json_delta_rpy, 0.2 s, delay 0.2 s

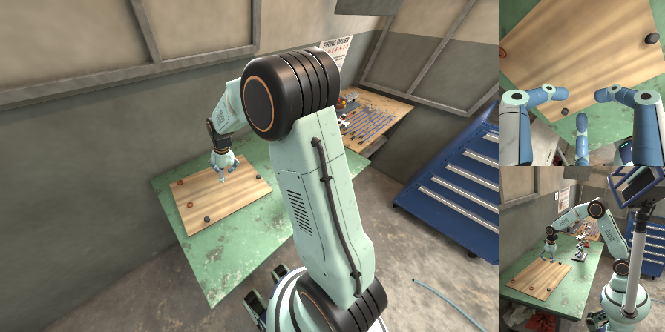R 484 -37 153, 7 3 -100, -92 -38 -8, 41, tips 0 -30 136, 24 14 132, -24 14 132. Base. Head -37 47. Camera 38 161 709, 55 -42 -73, -61 -80 0

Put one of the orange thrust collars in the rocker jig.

{"arm": {"position": {"x": 11.3, "y": 44.4, "z": -25.4}, "rotation": {"roll": -0.7, "pitch": 1.1, "yaw": 3.1}, "thumb": {"thumb_x": 0.0, "thumb_y": 1.0, "thumb_z": 0.7}}}
